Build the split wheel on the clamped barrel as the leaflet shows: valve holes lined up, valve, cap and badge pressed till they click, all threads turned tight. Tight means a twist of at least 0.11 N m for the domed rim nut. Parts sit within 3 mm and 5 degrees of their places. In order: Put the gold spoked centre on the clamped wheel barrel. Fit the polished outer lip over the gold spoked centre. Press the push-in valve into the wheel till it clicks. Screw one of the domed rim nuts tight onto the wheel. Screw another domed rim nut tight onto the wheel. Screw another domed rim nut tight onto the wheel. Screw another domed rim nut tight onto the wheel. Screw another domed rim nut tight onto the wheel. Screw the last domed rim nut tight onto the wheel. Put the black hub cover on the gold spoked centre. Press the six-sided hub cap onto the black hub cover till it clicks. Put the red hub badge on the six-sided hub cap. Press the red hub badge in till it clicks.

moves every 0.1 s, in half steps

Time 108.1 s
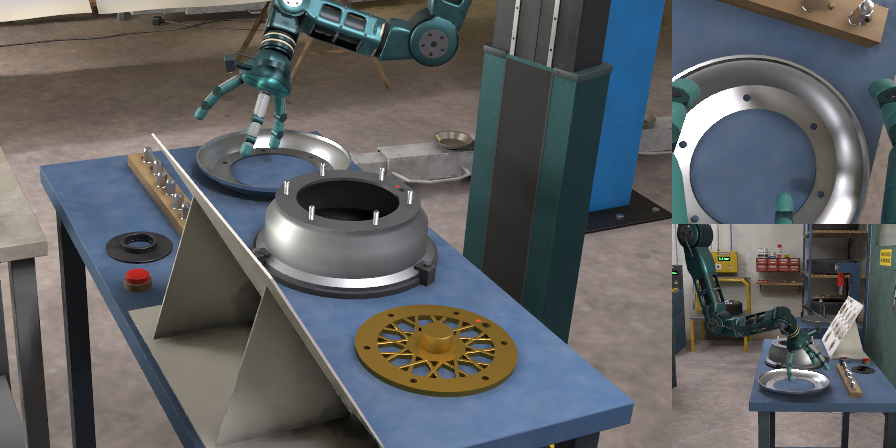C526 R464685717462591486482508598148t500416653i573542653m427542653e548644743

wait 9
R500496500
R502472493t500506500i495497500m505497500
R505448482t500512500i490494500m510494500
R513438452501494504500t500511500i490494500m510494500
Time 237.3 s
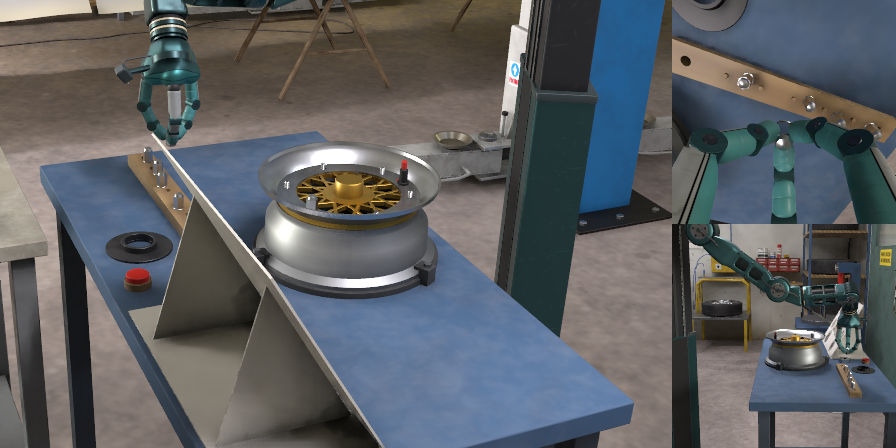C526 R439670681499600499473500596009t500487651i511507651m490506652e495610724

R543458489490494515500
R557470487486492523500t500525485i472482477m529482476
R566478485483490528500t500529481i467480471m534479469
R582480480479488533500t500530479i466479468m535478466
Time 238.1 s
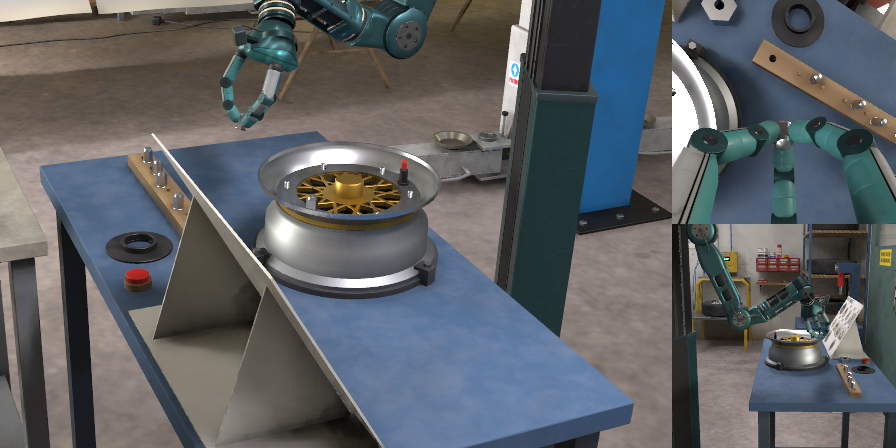C526 R471660673468591472454511588008t500487651i511506651m490506651e530638734

R607496473498478501500
R605500475499476498500
R608502477503474495500
R608504477513472488500t500530480i466479469m535478467
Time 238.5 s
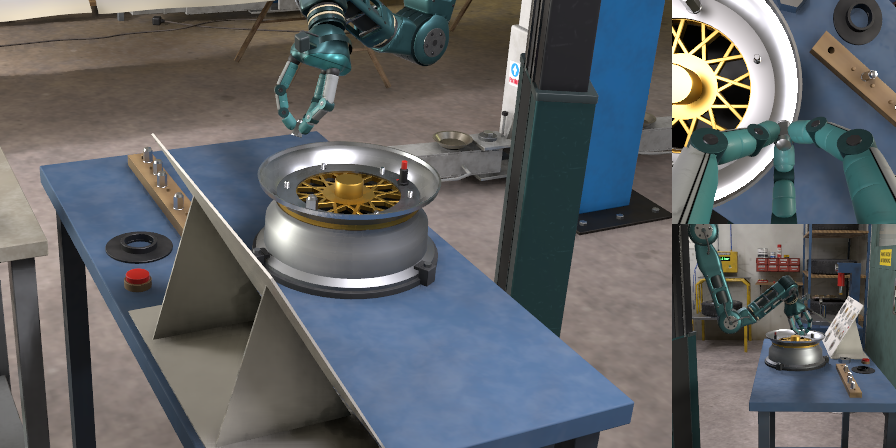C526 R494660667475591468439511579008t500487651i511506651m490506651e541642736

R606506477523472481500t500527483i469481473m532480472
R597510476533474478500t500530480i466479469m535478467
R589512478539476476500i466479469m535478467
R580514481537478479500i466479469m535478467
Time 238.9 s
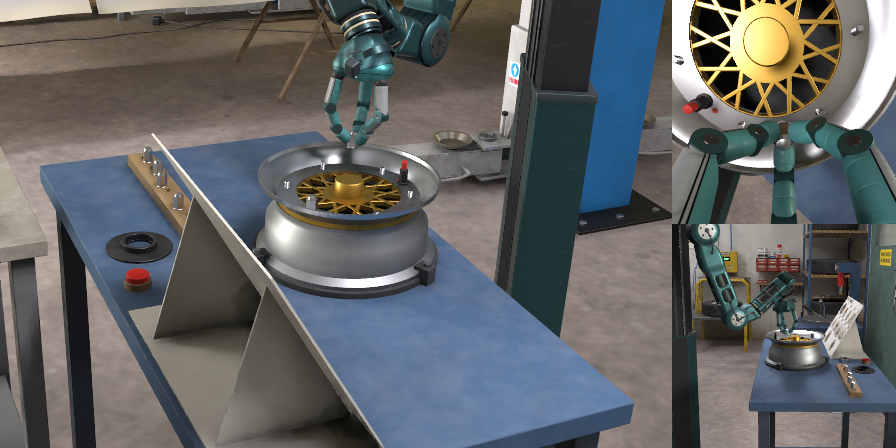C526 R515662664493599489427503568008t500487651i511506651m490506651e541640728

R569516486530480483500i466479469m535478467
R550520492518484491500t500528481i468480471m533479469
R530522497507490496500t500525484i471481475m530481474
R513518500501496498500t500521488i475484481m526483480
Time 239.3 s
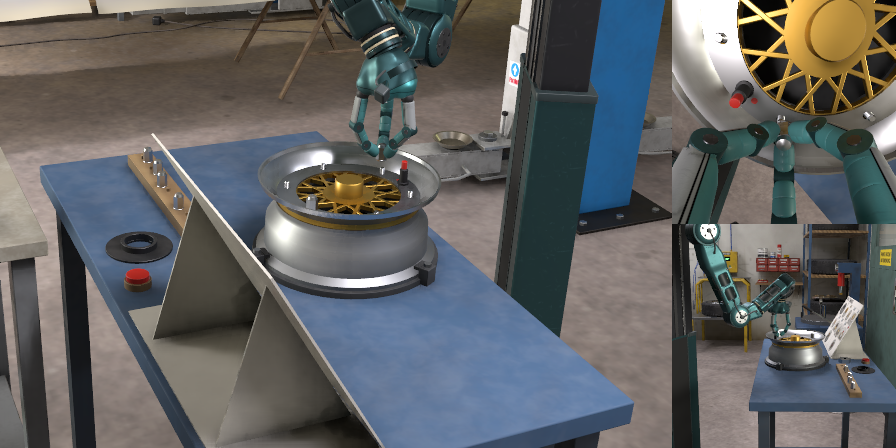C526 R524666662499600500421500561008t500487651i511506651m490506651e541638723

R504508501i475484481m526483480
Ri475484481m526483480
Ri475484480m526483479
Rt500522487i475484480m526483479
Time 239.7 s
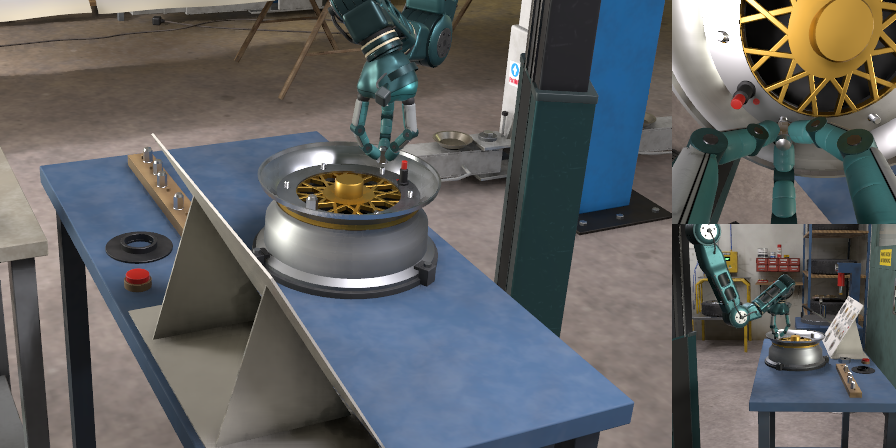C526 R524667662500600500420500561009t500487651i511506651m490506652e542639723

R500504500i475484480m526483479
R499508502i475484481m526483480
R499510502i475484481m526483480
R498508501i475484480m526483479
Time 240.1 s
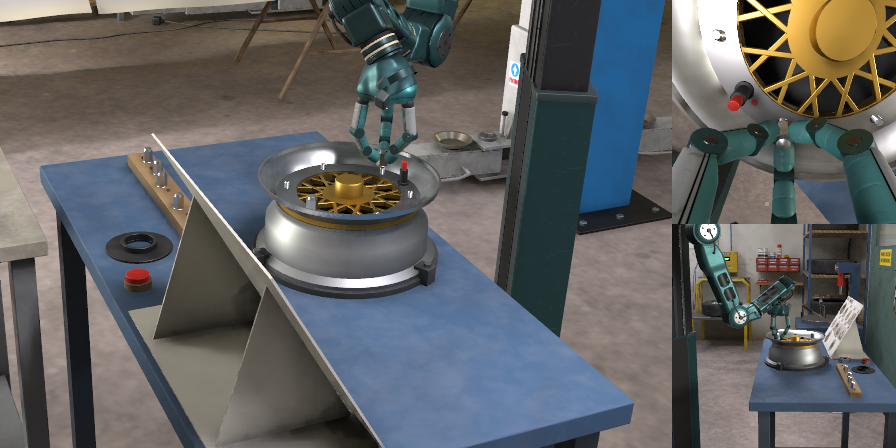C526 R524669663500600500421500561009t500487651i511506651m490506652e542639724

R500508500i475483480m526483479
R500510500i476483480m525483479
R500510500i476483481m525483480
R500512500t500523486i474482479m527482478
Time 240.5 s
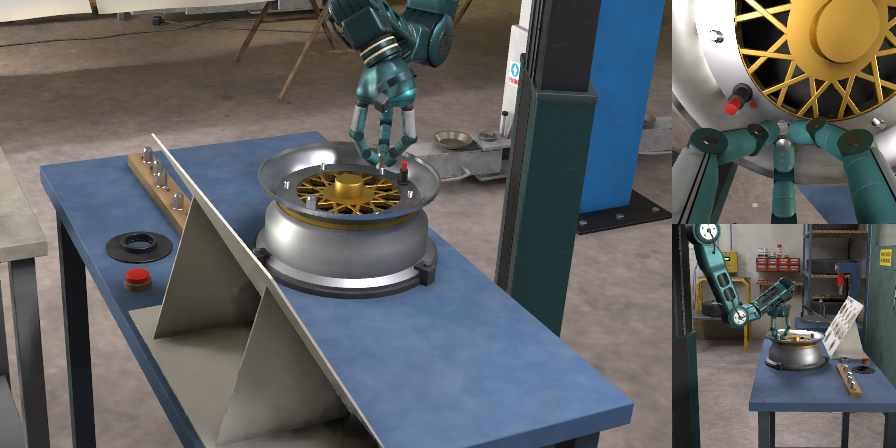C526 R524670662500600499420500561009t500487651i511506651m490506651e542639724

Rt500526484i471481475m530480474
R500500500t500529481i468479471m533478470
Ri468479471m533478470
Ri468479471m533478470
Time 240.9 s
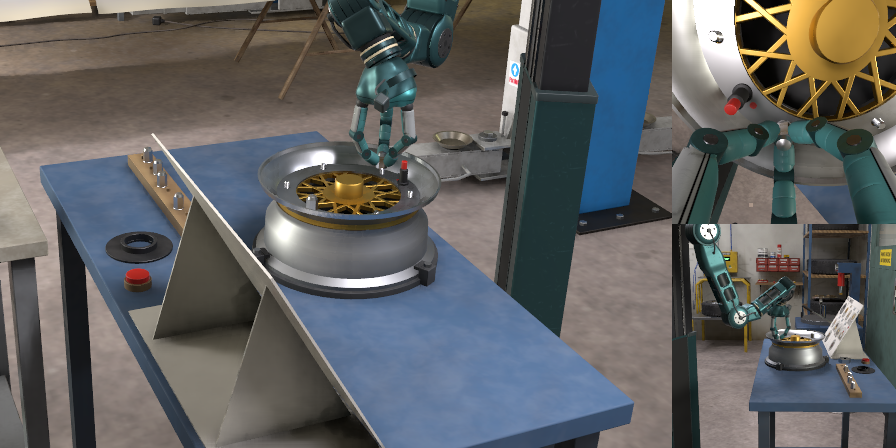C526 R524670662500600500421500561008t500487651i511506651m490506651e542639724

Ri468479471m533478470
Ri468479471m533478470
Ri468479471m533478470
R502502501i468479471m532478470
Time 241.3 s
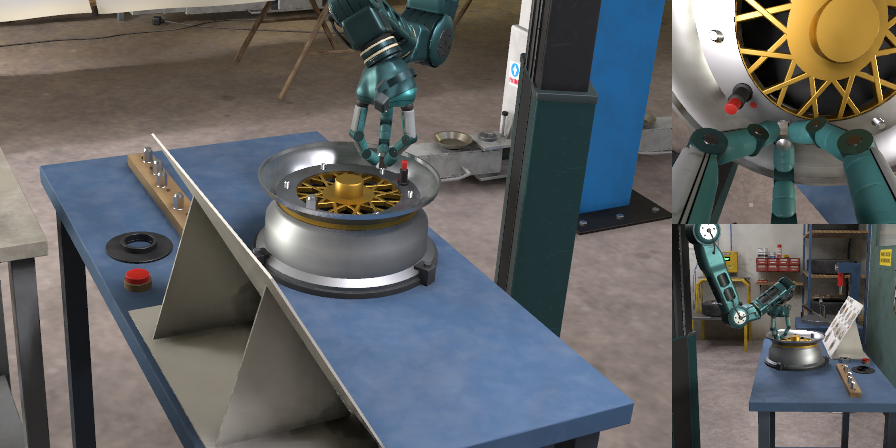C526 R524669662500600499421500561008t500487651i511506651m490506651e542639724

R505502503502500499500t500523486i474482479m527481478
R506504505t500524485i473481477m528481476
Ri473481477m528481476
R501502502t500522487i476483481m525482480
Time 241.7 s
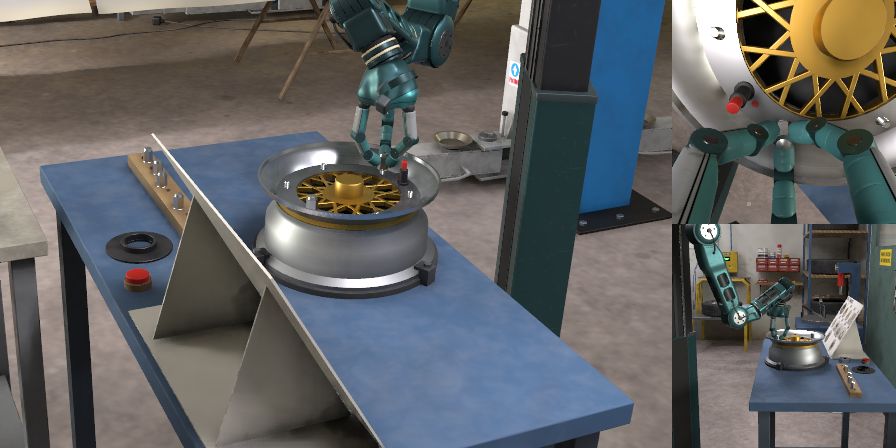C526 R525670663500600500421500561009t500487651i511506651m490506651e542639725

R499500502t500525485i472481477m528480476
R496500501t500522487i476483481m525482480
Ri476483481m525482480
R498500499i476483481m525482480
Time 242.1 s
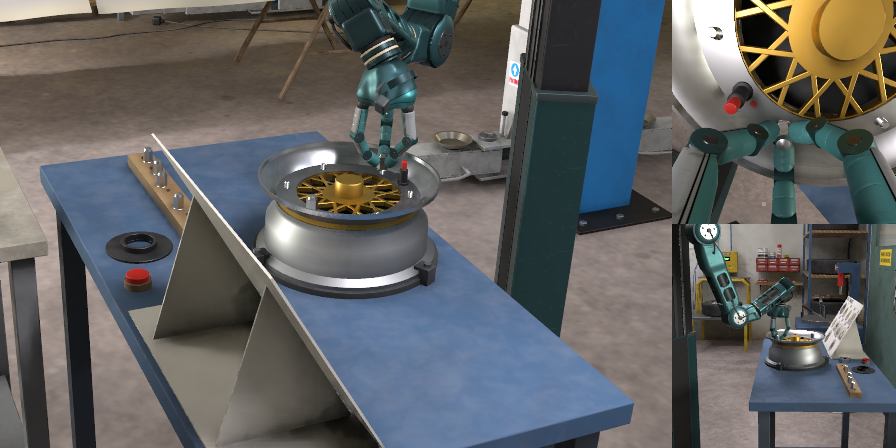C526 R524670663500600500420500561009t500487651i511506651m490506652e542639724

R499500496i476483481m525482480
R501500498i476483481m525482480
R504498499i476483481m525482480
Ri476483481m525482480
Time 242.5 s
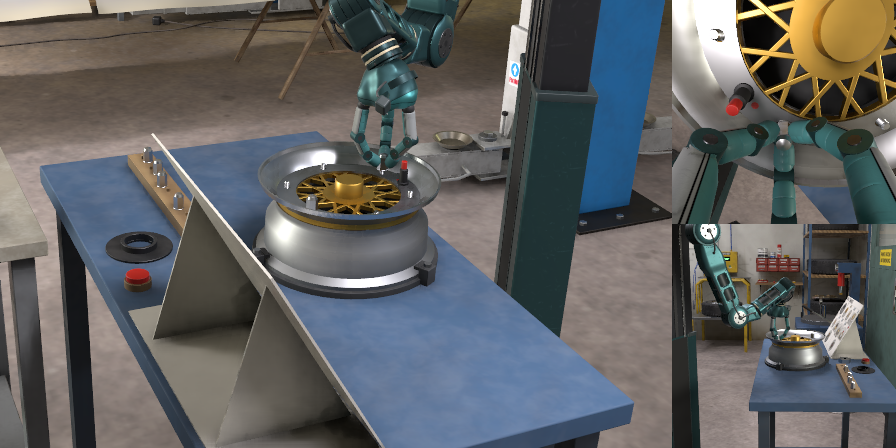C526 R524670662500600500421500561009t500487651i511506651m490506652e542639724

R503500503i476483481m525482480
R501500504i476482481m525482480
R499500502i476482481m525482480
R498500501i476482481m525482480
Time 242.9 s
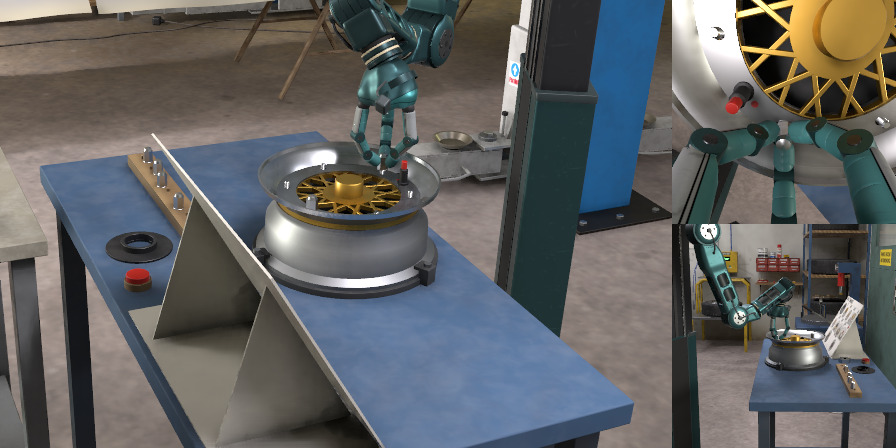C526 R524670663500600500421500561009t500487651i511506651m490506652e542639725

Ri476482481m525482480
Ri476482481m525481480
Ri476482481m525481480
Ri476482481m525481480
R500502500i476482481m525481480
R500506500i476482481m525481480
